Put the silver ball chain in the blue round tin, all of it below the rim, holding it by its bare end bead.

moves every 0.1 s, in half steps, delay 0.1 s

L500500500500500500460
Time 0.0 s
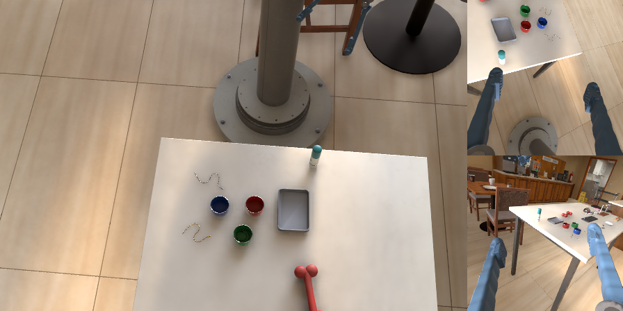C563 R452799545563507423429464439124e452837655 L553773469450575456419478555124e657767495

L485504493500500500460
L462512481499498497460
L431526466500498496500
L406540455500496493460
L390554450501496491460
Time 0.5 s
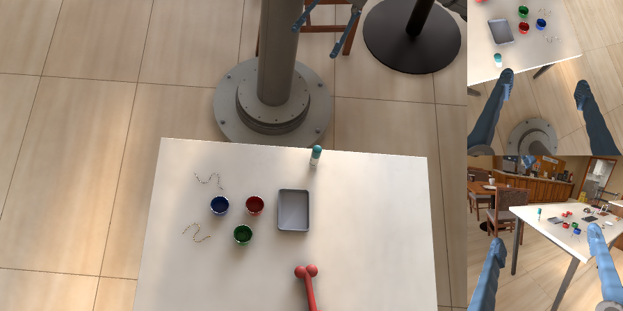C563 R452799545563507423429464439124e452837655 L546776465452576456419479554082e651769489

L385564449499496490460
L387572450498496492460
L392578451498496492474e401516459
L393584452498496492500e410502467
L395586453498496492500e417490471
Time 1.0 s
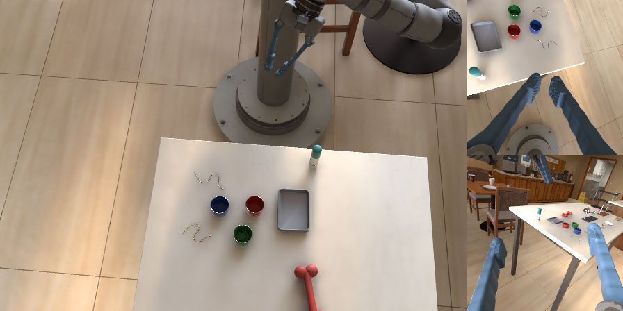C563 R452799545563507423429464439124e452837655 L521791454459579456416485552014e626774475

L398590455498496492500e416488476
L401594454500496493500e416488480
L404598457500498493500e414490484
L406600458499498494500e411490487
L409602457499496494500e408498492
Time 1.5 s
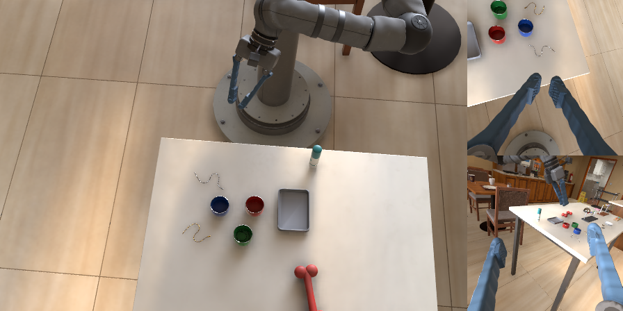C563 R452799545563507423429464439124e452837655 L499811444466582455414491549014e606771470

L412604456499496494500e402506498
L416608457500496493500e399508503
L421610457498498492500e398518509
L429606458500498493500e404522513
L442598461499498494500e417524516
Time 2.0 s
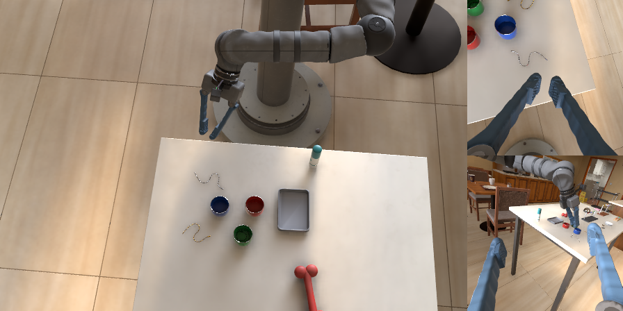C563 R452799545563507423429464439124e452837655 L480834434472584453412497547014e584772469

L457582466499496497500
L471564475499498497500
L485542483
L494522491
hold
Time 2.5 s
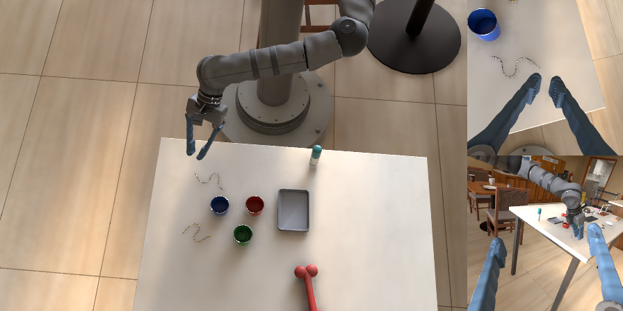C563 R452799545563507423429464439124e452837655 L473849428476585453411500546014e569777472

L500502500
hold
hold
L501502494500494500500
L502502485500488500500e486492503
L505506473500478500500e473486505
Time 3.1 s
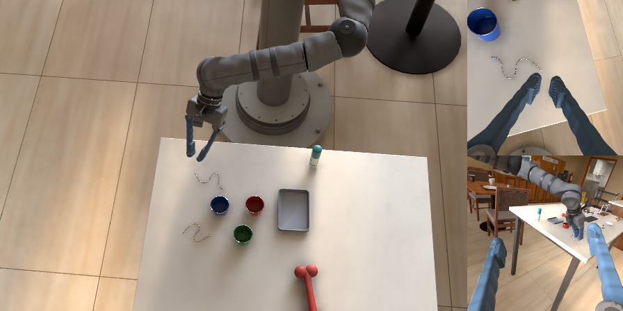C563 R452799545563507423429464439124e452837655 L473850428476585453410500544014e569778473

L507508462497470501500e464486508
L509512456497464501500e454490513
L510518457497460501500e446494518
L509522463497464501500e447500521
L506526475497470501500
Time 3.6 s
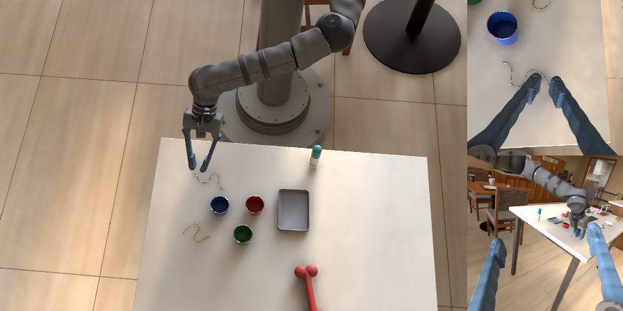C563 R452799545563507423429464439124e452837655 L474853419488584447402500522014e561776475

L504526486500478500500
L503526495500488500500
L501522498
L500520500
L500514500e493500503
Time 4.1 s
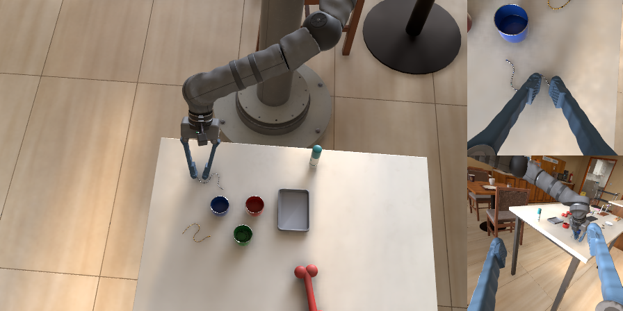C563 R452799545563507423429464439124e452837655 L475858417495584446400500509014e554778478

hold
hold
hold
hold
L505506508
L508504517
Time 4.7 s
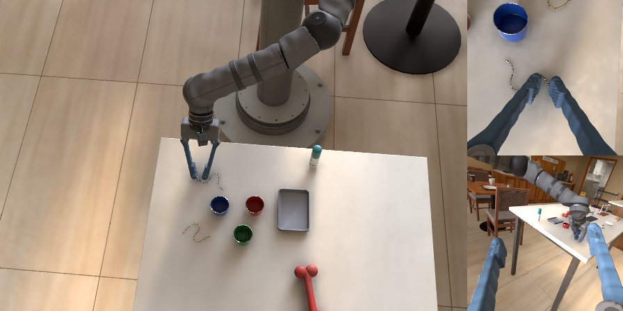C563 R452799545563507423429464439124e452837655 L475858417494584446400499509013e554778478

L513504532
L518504542
L522506552e526480485
L526506556504500498500e526472485
L527506559e523472486
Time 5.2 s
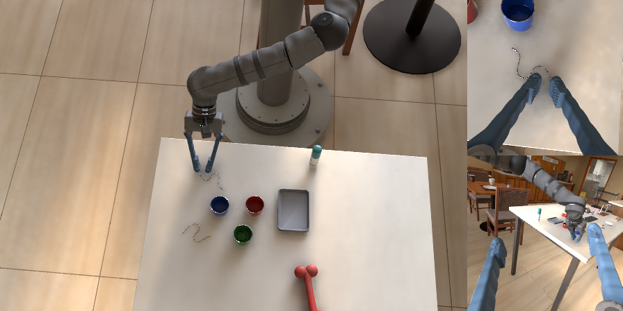C563 R452799545563507423429464439124e452837655 L478858423494584445400499509014e558776476

L528506560
L525506554
L522506547
L519506538
L514506530
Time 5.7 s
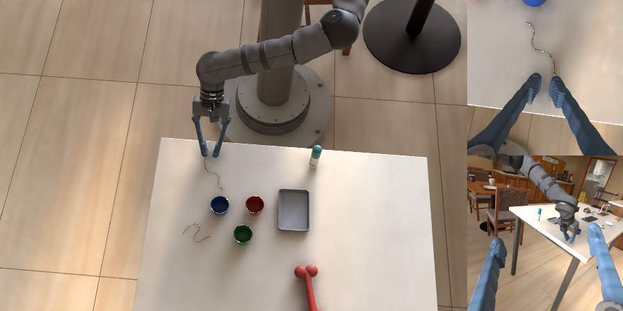C563 R452799545563507423429464439124e452837655 L483858435494584446400499509014e563771473

L510506518
hold
hold
hold
L502504515
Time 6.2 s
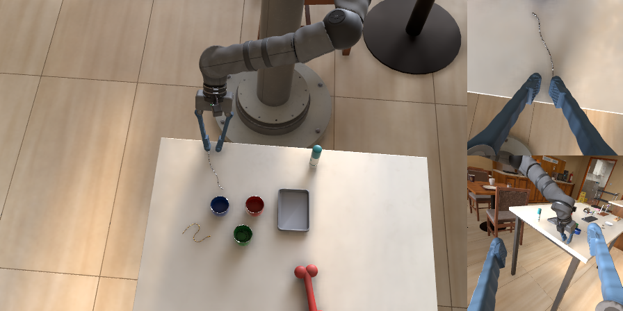C563 R452799545563507423429464439124e452837655 L484858438495584446400499509014e565770473

L502504527
L502504530
L503504525
L502504515
L501504513
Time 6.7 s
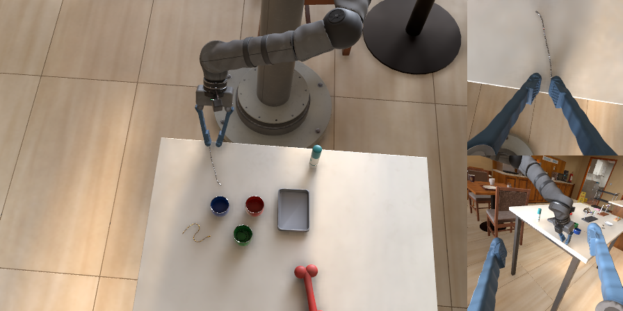C563 R452799545563507423429464439124e452837655 L485858442495584446400500509014e564769473

L500500512
L499494513
L490498520
L482506529
L483522532e472502511
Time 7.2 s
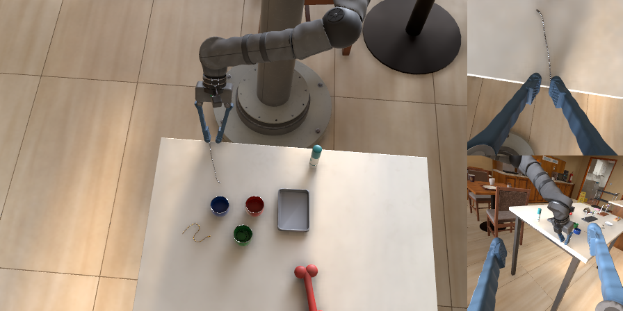C563 R452799545563507423429464439124e452837655 L484858445495585447400500509014e564769473

L490534527e472500511
L496530514e481498507
L500522504
L499510497
L500504493
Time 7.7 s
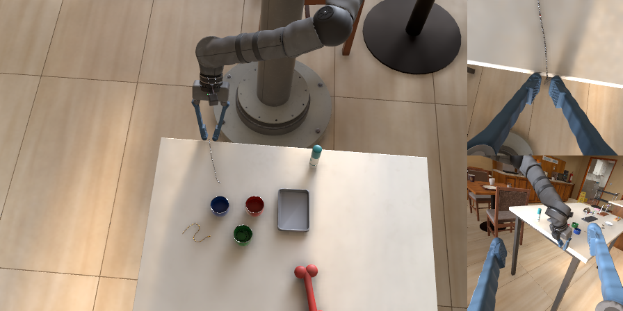C563 R452799545563507423429464439124e452837655 L482863449495584447400500509014e559769475

hold
hold
hold
L500500496500500500487
hold
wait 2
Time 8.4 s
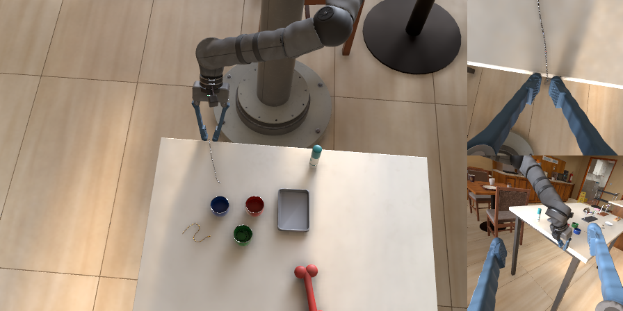C563 R452799545563507423429464439124e452837655 L482863449495585447400500510013e559770475

hold
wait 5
L501492503
L503480507
L501462506502502501500
L501444498503506499500
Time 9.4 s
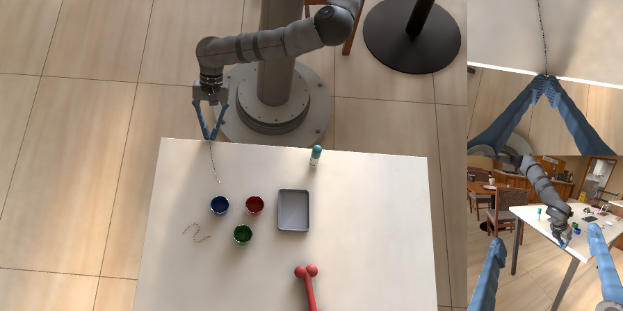C563 R452799545563507423429464439124e452837655 L482861449495585447400500510000e559769475

L500422486503508499500
L502406478504510498500
L503398469504512498500
L503398462506512499500
L506402452506512499500
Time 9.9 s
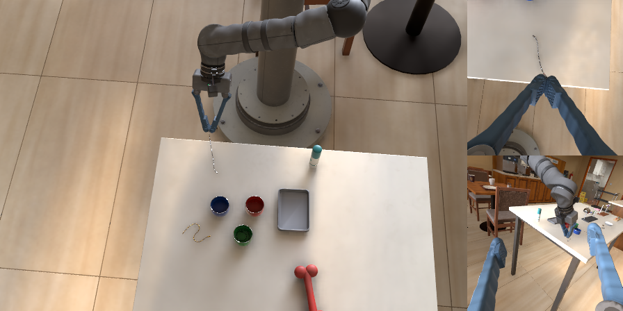C563 R452799545563507423429464439124e452837655 L482843446492586450401500517000e565758472

L507406443504512500500
L511412434503512499500
L512420425503512499500
L513428416504512498500
L514438410504514498500
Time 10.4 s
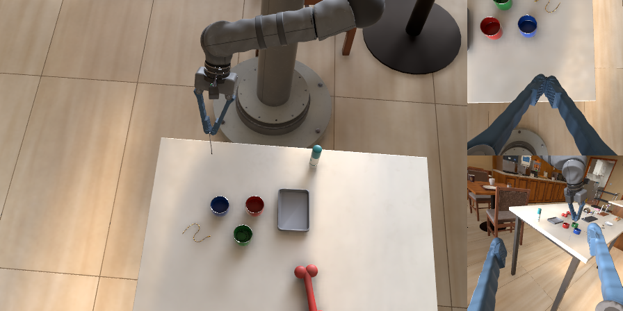C563 R452799545563507423429464439124e452837655 L484824432488588453403500526000e573748471

L515450405503514499500
L517462402503512499500
L518474403503510499500
L517482409503510499500
L514492421502510501500
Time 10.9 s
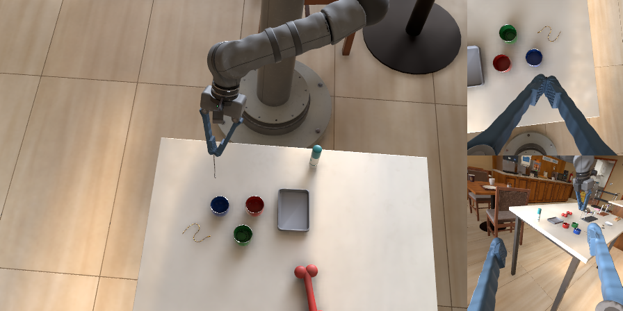C563 R452799545563507423429464439124e452837655 L488814411485589458406501535000e575746471

L512496432502508501500
L509500449500506500500
L507502459500504500500
L505502473
L503502481500502500500
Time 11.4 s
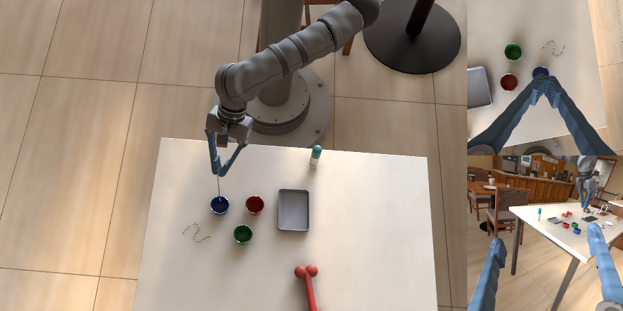C563 R452799545563507423429464439124e452837655 L490814398483590460408500540000e571750471

L501500491
hold
L501500498
hold
hold
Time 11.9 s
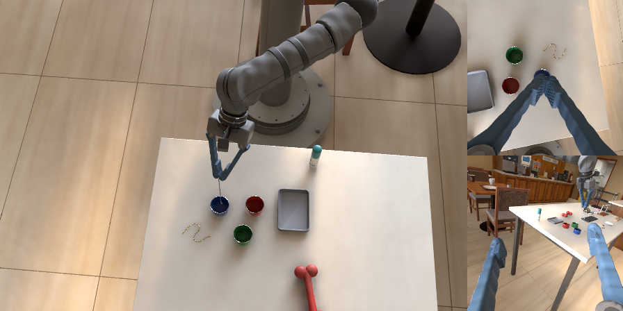C563 R452799545563507423429464439124e452837655 L491814396482590460409500540000e570751472

hold
hold
L498512499
L497526501
L497546501
